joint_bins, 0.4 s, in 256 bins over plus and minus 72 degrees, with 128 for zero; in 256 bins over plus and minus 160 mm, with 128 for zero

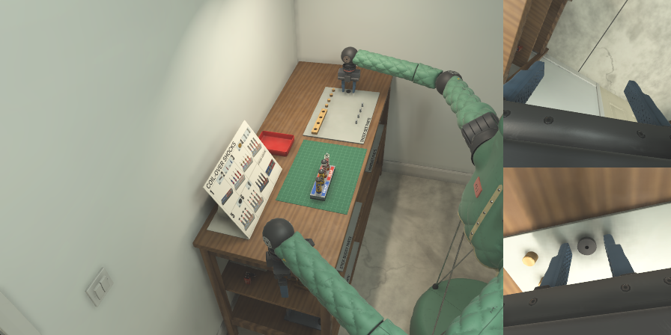R joints -33 74 46 73 74 -96 -99, 450 -1041 21, 0 0 -100, -94 33 0, 45. L joints 91 46 -77 95 92 -103 50, 821 257 231, 0 0 -100, 0 100 0, 110. Torso joints 582. Base. Camera 755 1018 1395, 10 -73 -67, -99 -3 -12

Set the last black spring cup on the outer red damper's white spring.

128 128 127 128 128 128 128 1 128 128 128 128 128 128 128 255 128 128 128 128
